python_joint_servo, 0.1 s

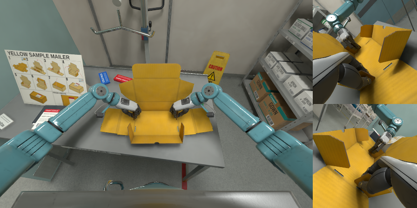R joints 40 27 -44 79 78 -67 -63, 471 -111 893, 4 9 -99, 6 99 10, 0, tips 15 41 124, 21 52 126, 4 53 124. L joints 40 29 -46 79 81 -66 -64, 468 119 893, 4 -10 -99, -5 99 -10, 0, tips 14 -41 124, 21 -52 126, 4 -54 125. Torso joints 402. Base. Head 0 52. Camera 113 -1 1452, 62 0 -79, 0 -100 0
right.servo_j([0.697, 0.475, -0.767, 1.374, 1.369, -1.175, -1.102])
right.gripper.move(0.000)
right.move_thumb(0.015, 0.041, 0.124)
right.move_index(0.021, 0.052, 0.126)
right.move_middle(0.004, 0.053, 0.124)
left.servo_j([0.706, 0.510, -0.797, 1.377, 1.417, -1.158, -1.119])
left.gripper.move(0.000)
left.move_thumb(0.014, -0.041, 0.124)
left.move_index(0.021, -0.052, 0.126)
left.move_middle(0.004, -0.054, 0.125)
torso.move(0.402)
base.move(0.000, 0.000, 0.000)
head.move(-0.001, 0.909)

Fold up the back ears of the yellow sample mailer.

right.servo_j([0.737, 0.421, -0.777, 1.275, 1.365, -1.175, -1.137])
right.move_thumb(0.022, 0.068, 0.111)
right.move_index(0.019, 0.028, 0.114)
right.move_middle(0.005, 0.046, 0.121)
left.servo_j([0.749, 0.478, -0.795, 1.266, 1.434, -1.180, -1.185])
left.move_thumb(0.021, -0.070, 0.110)
left.move_index(0.019, -0.032, 0.116)
left.move_middle(0.004, -0.044, 0.120)
